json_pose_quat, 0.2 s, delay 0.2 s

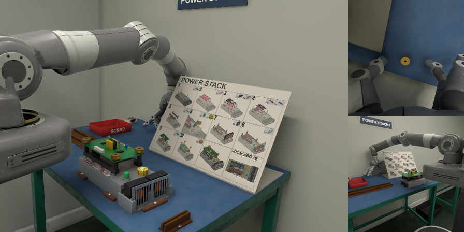R 817 60 27, 0 0 -100, -10 99 0, 99, tips 0 -63 176, 30 124 158, 0 60 178, -30 124 158. Base. Camera -232 -564 391, 84 49 -24, 52 -85 6
{"arm": {"position": [0.817, 0.060, 0.027], "rotation": [0.001, -0.052, 0.999, 0.001], "gripper": 0.099, "thumb": [0.000, -0.063, 0.176], "index": [0.030, 0.124, 0.158], "middle": [0.000, 0.060, 0.178], "ring": [-0.030, 0.124, 0.158]}, "base": [0.000, 0.000, 0.000]}

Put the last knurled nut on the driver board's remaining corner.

{"arm": {"gripper": 0.072, "thumb": [0.000, -0.049, 0.176], "index": [0.030, 0.125, 0.157], "middle": [0.000, 0.046, 0.176], "ring": [-0.030, 0.125, 0.157]}}
